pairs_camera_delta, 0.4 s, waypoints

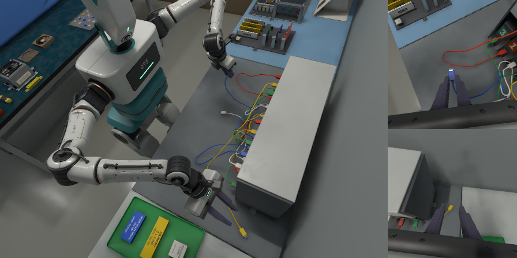R 114 270 714, 59 63 50, -49 78 -39, 37. L 172 -269 1108, 39 25 89, 67 59 -46, 16. Base. Camera 968, -13 -51 -85

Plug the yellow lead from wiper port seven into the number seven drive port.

R: position x=+35 y=+52 z=+60 rotation rx=-0.2 ry=+0.3 rz=+0.0 | L: position x=+11 y=+18 z=-35 rotation rx=+2.4 ry=+9.3 rz=+13.6 grip=-16 | base forward=+0 left=+0 turn_left=+0.0
